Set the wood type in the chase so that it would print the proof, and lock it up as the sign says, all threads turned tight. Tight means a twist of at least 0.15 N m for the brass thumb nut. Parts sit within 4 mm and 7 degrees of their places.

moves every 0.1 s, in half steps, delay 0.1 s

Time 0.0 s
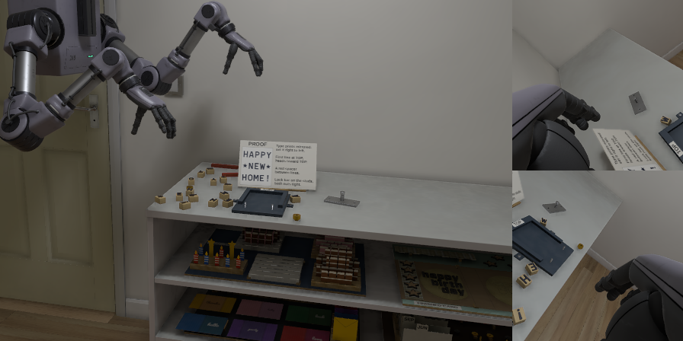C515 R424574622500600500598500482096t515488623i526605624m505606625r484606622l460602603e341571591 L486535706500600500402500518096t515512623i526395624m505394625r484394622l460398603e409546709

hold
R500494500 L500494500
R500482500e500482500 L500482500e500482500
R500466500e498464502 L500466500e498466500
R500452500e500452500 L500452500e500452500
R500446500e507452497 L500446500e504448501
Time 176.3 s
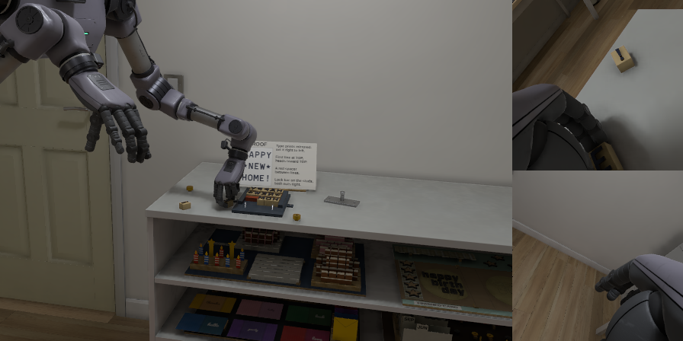C515 R437553472500600500591500458096t515488623i526605624m505606625r484606622l460602603e350549463 L478634648512598518555478580033t515477624i523430626m505430626r489460566l473463559e416551669

L500502500t500499500i499506499m500506499
Lt500498500i500502500m500501500
Lt501492498i500502499m500501499r500500499l500499499
L500498500t501489498m500502499r500500497l500500497
L500494500t501491498i500503499
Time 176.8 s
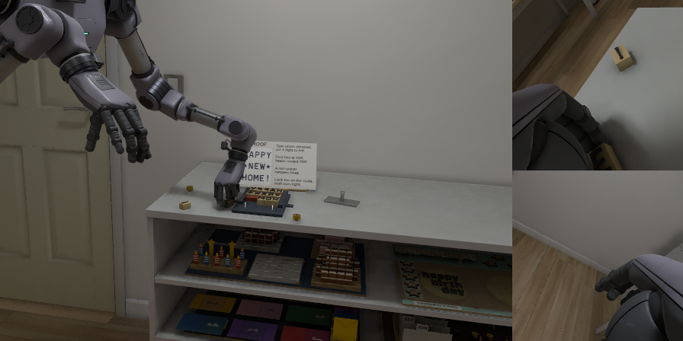C515 R437553472500600500591500458096t515488623i526605624m505606625r484606622l460602603e350549463 L478634648512598518555478580028t515476624i522433625m505432625r489460565l473462558e416552669

L502486500i500505500m500505499r500500497l500500498
L510474501500494498500i500506499r500500497l500500498
L522462500500486500500m500505498l500500498
L544458499500474500500r500500497l500500498
L564460497500464500500
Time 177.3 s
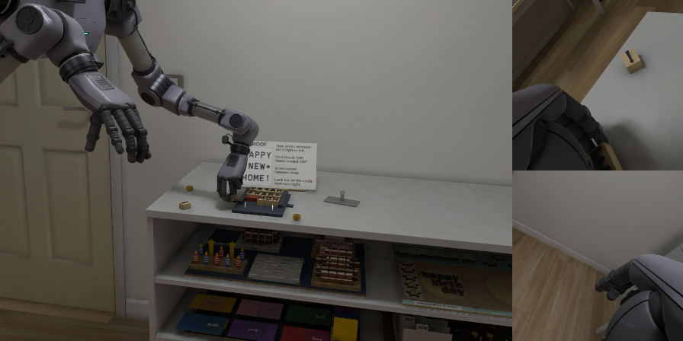C515 R437553472500600500591500458096t515488623i526605624m505606625r484606622l460602603e350549463 L481628648511598519550478584028t515476624i522433625m505433625r489460560l473463554e417549672

L572478498498460500500t501491499i500504499r500499497l500499498
L570500498498460500500
L554516498500468500500
L534520498500480500500r500499499l500499499
L514514500
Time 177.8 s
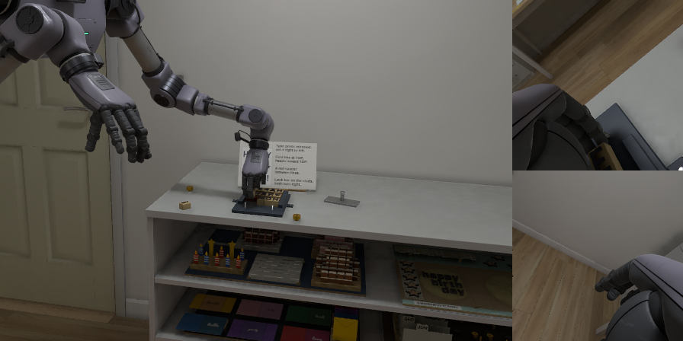C515 R437553472500600500591500458096t515488623i526605624m505606625r484606622l460602603e350550463 L498626648504598521521479596028t515476624i522433625m505433625r488459557l473462552e427549667

hold
L500502500m500504499r500499499l500499499
hold
L500500500500498500500
hold
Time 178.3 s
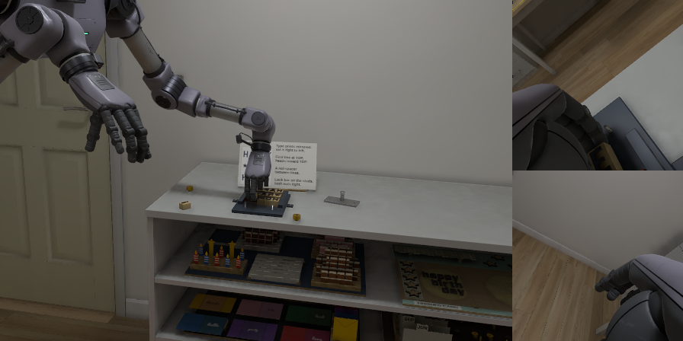C515 R437553472500600500591500458096t515488623i526605624m505606625r484606622l460602603e350549463 L499628648504598521519479596028t515475624i522433625m505433625r488457555l472460551e429550665

hold
L500504502500502500500
L502510504500502498500
L502516502
L502516502
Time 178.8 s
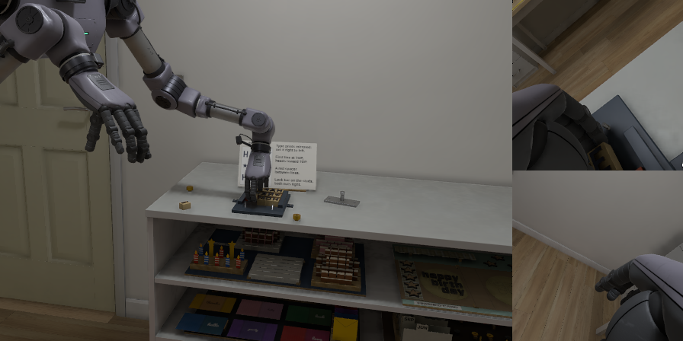C515 R437553472500600500591500458096t515488623i526605624m505606625r484606622l460602603e350549463 L499629648505598521518479596028t515475624i522433625m505433625r488457555l472460551e429550665

L502512502
L504506502
L504502500
L504502500t500494498i500503499m500503499
L504502500t500498500i500501500m500501500
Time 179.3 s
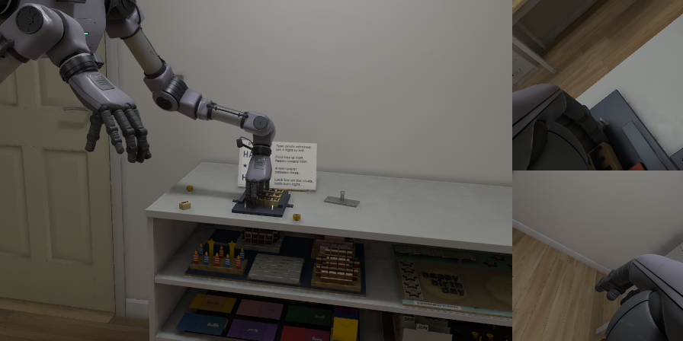C515 R437553472500600500591500458096t515488623i526605624m505606625r484606622l460602603e350549463 L500631649505598521518479596028t515475624i522433625m505433625r488457555l472460551e430551663

L502502500t499500500i500499500m500499500
Lt500501500
Lm500499500
Lt500502500i500499500m500499500
Lt499504500i500497500m500497500
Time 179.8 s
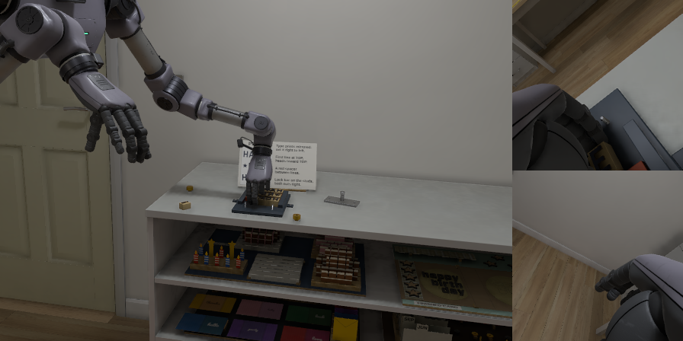C515 R437553472500600500591500458096t515488623i526605624m505606625r484606622l460602603e350549463 L500631649505598521518478596030t516476624i522431625m505431626r488457555l472460551e431551662

hold
Lt499504500
hold
Lt500501500
Lt500498500r500502505l500502504
L500500500502500500500r500501505l500501504
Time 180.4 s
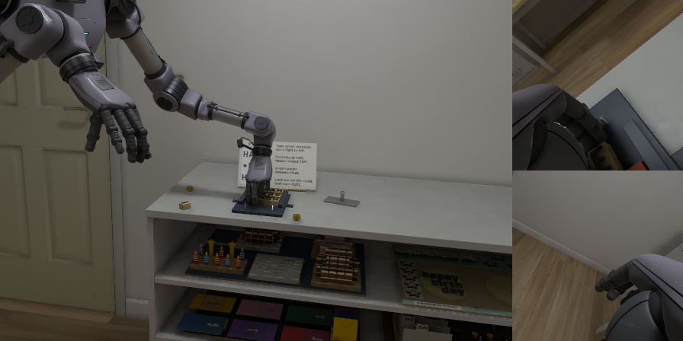C515 R437553472500600500591500458096t515488623i526605624m505606625r484606622l460602603e350549463 L500631649505598521518479596038t515481624i523428625m505428626r488458556l472460551e431551662

L500498498512500499500r500501505l500501505
L498496496522500496500r500501505l500501504
L500496498524500495500r500501505l500501504
L500496502518500496500
L502496504510500497500r500500502
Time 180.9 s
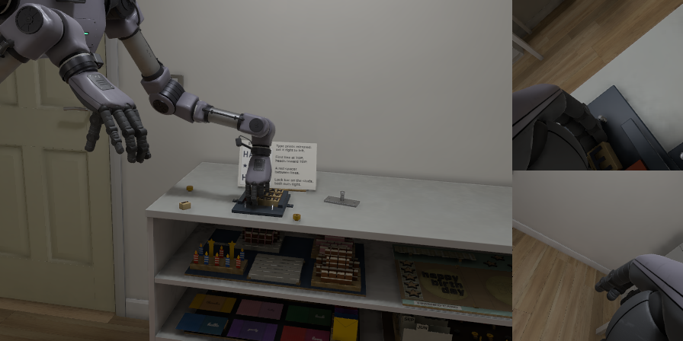C515 R437553472500600500591500458096t515488623i526605624m505606625r484606622l460602603e350549463 L500631649507594534518465592036t515479624i523428625m505428626r489460565l473462558e428553660

Ll500500501
L500500502502500500500
hold
hold
L499500494
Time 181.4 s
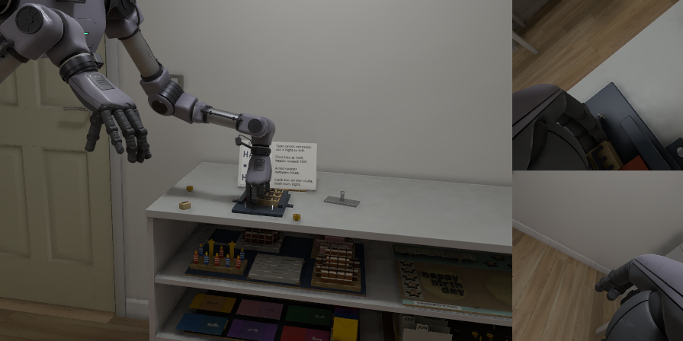C515 R437553472500600500591500458096t515488623i526605624m505606625r484606622l460602603e350549463 L500630650508593537517462591036t515479624i523428625m505428626r489460566l473462560e427554659

L499498490
L499486490
L498472496
L488462499496504502500
L476464499492508503500t500501500i500498500m500498500
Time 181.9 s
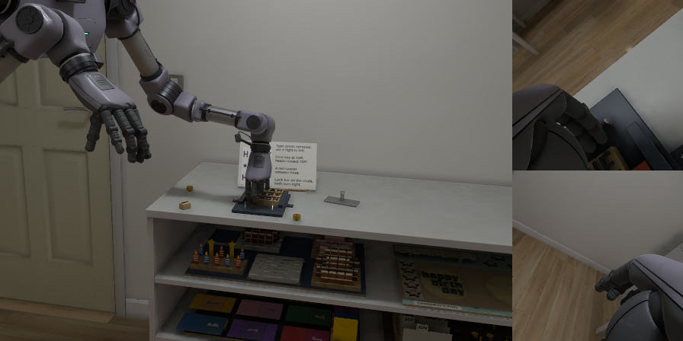C515 R437553472500600500591500458096t515488623i526605624m505606625r484606622l460602603e350549463 L500626648508593537518462591036t515479624i523428625m505428626r489460566l473462560e427553660

L451478497484516504500
L429492494479522506500
L411500492473528511500
L402502491469532513500
L398500491469532513500
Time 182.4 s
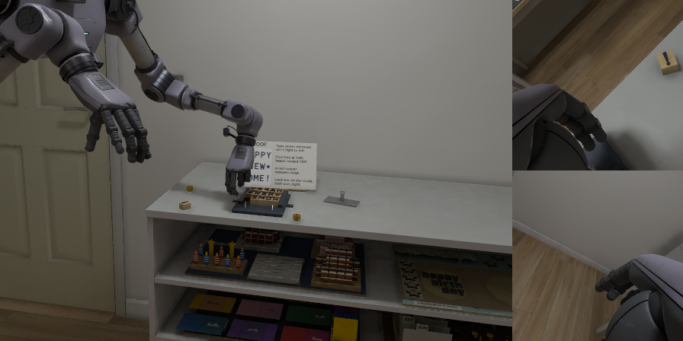C515 R437553472500600500591500458096t515488623i526605624m505606625r484606622l460602603e350549463 L483622645508598519536479591039t515480624i523426625m505426626r489460566l473462560e419546675

L394500490470534517500
L396502489470534519500
L400504489470532521500
L408510490474530521500
L420518491480526518500
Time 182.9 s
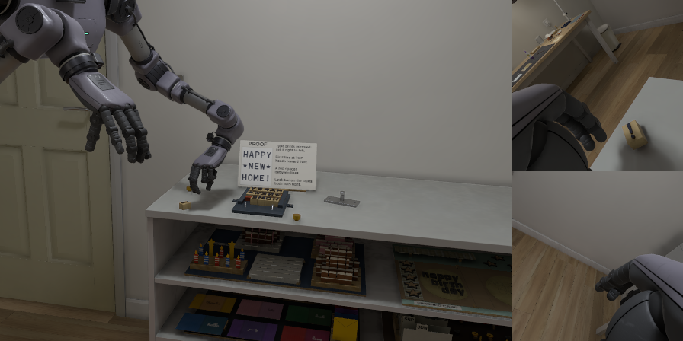C515 R437553472500600500591500458096t515488623i526605624m505606625r484606622l460602603e350549463 L456623642494600493563510577039t515480624i523426625m505426626r489460566l473462560e412538685

L443524492485518514500
L465522494491512509500
L486512498
hold
hold
